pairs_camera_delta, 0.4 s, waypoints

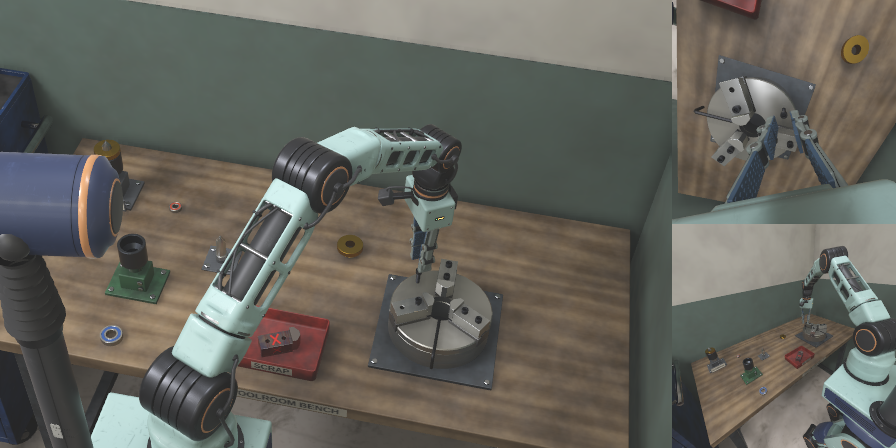R 166 63 1949, -3 69 72, -33 -69 65, 24. Base. Camera 1592, 3 -69 -72

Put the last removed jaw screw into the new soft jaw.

position x=-2 y=+20 z=+19 rotation rx=+0.3 ry=+0.2 rz=-0.2 grip=-3 | base forward=+0 left=+0 turn_left=+0.0
